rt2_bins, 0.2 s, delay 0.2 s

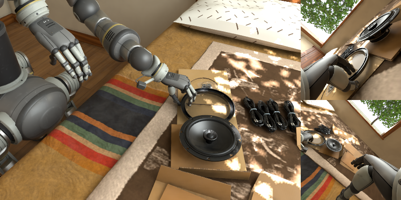R 573 -122 283, 0 0 -100, 100 0 0, 81, tips 13 -10 103, 18 89 104, 3 90 105, -11 90 102, -24 88 86. L 739 171 23, 31 8 -95, -92 -23 -32, 23, tips 13 -20 105, 20 -55 106, 5 -56 105, -8 -34 56, -18 -33 50. Camera 987 -483 629, -38 66 -65, 87 49 -1

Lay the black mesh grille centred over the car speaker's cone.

0 128 128 128 128 128 128 0 128 128 128 128 128 128 128 128 128 128 128 128 128 128 128 128 128 127 130 126 128 231 128 126 128 128 131 128 128 130 128 128 128 128 128 128 128
